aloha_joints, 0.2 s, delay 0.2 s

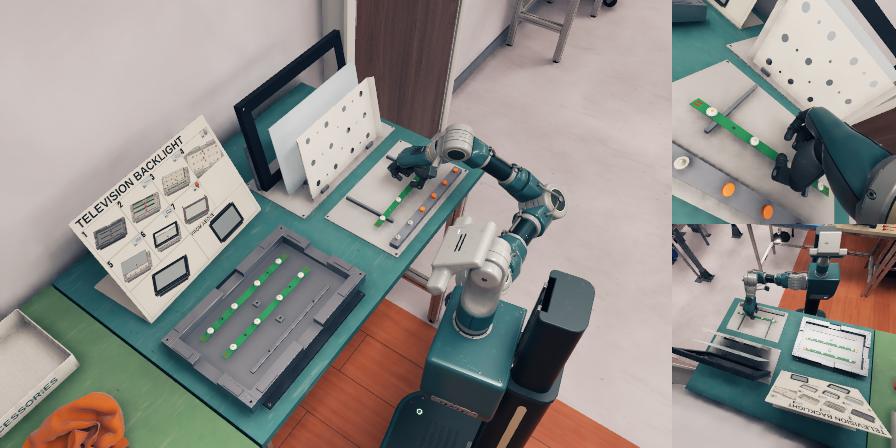R joints 120 108 -79 127 89 -92 24, 336 -412 41, 6 0 -100, 99 -12 6, 11, tips 17 28 107, 18 66 107, 6 43 74, -10 40 66, -21 39 59. Torso joints 422. Base. Camera 29 692 1205, 27 -59 -76, -91 -42 -1
[2.103, 1.884, -1.372, 2.210, 1.559, -1.598, 0.424, 0.12, 0.017, 0.028, 0.107, 0.018, 0.066, 0.107, 0.006, 0.043, 0.074, -0.010, 0.040, 0.066, -0.021, 0.039, 0.059, 0.422, 0.000, 0.000, 0.000]

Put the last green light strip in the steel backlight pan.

[2.091, 1.885, -1.370, 2.229, 1.531, -1.602, 0.473, 0.12, 0.017, 0.028, 0.107, 0.017, 0.066, 0.108, 0.006, 0.043, 0.075, -0.010, 0.040, 0.066, -0.021, 0.040, 0.059, 0.422, 0.000, 0.000, 0.000]
